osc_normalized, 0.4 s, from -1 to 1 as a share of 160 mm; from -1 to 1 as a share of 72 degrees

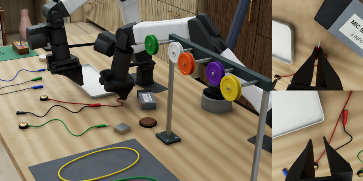R 319 -328 62, -8 16 -98, 27 95 13, 26. L 220 -213 21, 4 -29 -96, 14 95 -28, 8. Camera 1036 866 645, -57 -71 -41, -78 62 1

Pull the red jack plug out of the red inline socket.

[0.000, 0.000, 0.000, 0.000, 0.000, 0.000, 0.32, 0.005, 0.000, -0.043, 0.002, -0.002, 0.000, 1.00]
